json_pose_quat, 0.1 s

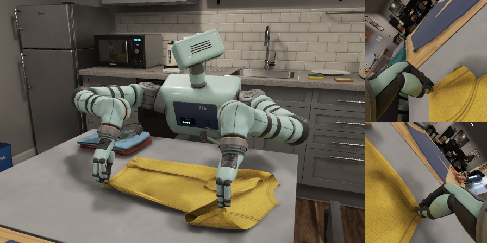R 696 -97 836, 2 -1 -100, 100 6 2, 0, tips 12 30 105, 18 43 106, 2 42 106. L 755 257 865, 1 1 -100, -99 -13 -1, 0, tips 11 -35 103, 18 -41 105, 4 -35 103. Base. Camera 1370 388 1242, -90 -34 -28, -35 94 0
{"right": {"position": [0.696, -0.097, 0.836], "rotation": [0.010, 0.686, 0.727, 0.004], "gripper": 0.000, "thumb": [0.012, 0.030, 0.105], "index": [0.018, 0.043, 0.106], "middle": [0.002, 0.042, 0.106]}, "left": {"position": [0.755, 0.257, 0.865], "rotation": [0.006, -0.751, 0.661, 0.000], "gripper": 0.000, "thumb": [0.011, -0.035, 0.103], "index": [0.018, -0.041, 0.105], "middle": [0.004, -0.035, 0.103]}, "base": [0.000, 0.000, 0.000]}

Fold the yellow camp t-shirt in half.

{"right": {"position": [0.691, -0.097, 0.841], "rotation": [0.015, 0.686, 0.727, 0.008], "thumb": [0.019, 0.070, 0.082], "index": [0.014, 0.016, 0.089], "middle": [0.005, 0.029, 0.098]}, "left": {"position": [0.740, 0.256, 0.881], "rotation": [0.001, -0.745, 0.667, 0.002], "thumb": [0.018, -0.067, 0.083], "index": [0.015, -0.016, 0.090], "middle": [0.005, -0.027, 0.098]}}
